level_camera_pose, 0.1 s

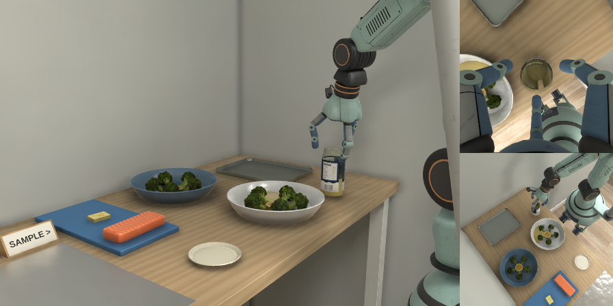R 268 259 1166, -7 95 29, 95 16 -28, 79, tips 0 -48 146, 40 24 146, -41 24 147. Base. Camera 1238, 0 23 97, 100 1 0
R567565542493595529595516472079t500500500i500500500m500500500 B500500500

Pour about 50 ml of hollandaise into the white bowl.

R567555542494597525595513471079m499501500
